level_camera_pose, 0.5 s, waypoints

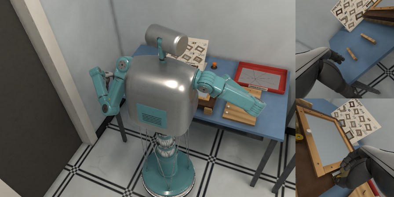R 358 1256 1241, 0 100 0, -13 0 99, 30, tips 15 25 125, 24 69 125, 6 69 125. L -391 1205 1344, 0 100 0, -41 0 -91, 96, tips 15 12 123, 21 -106 124, 4 -106 125. Base. Camera 1401, -7 72 69, 100 9 0
R589814560500600500487500599030t500500500i500500500m500500500 L402801586500600500459500409096t500500500i500500500m500500500 B500500500

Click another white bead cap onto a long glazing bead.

R615815553500600500537500593030i501500500
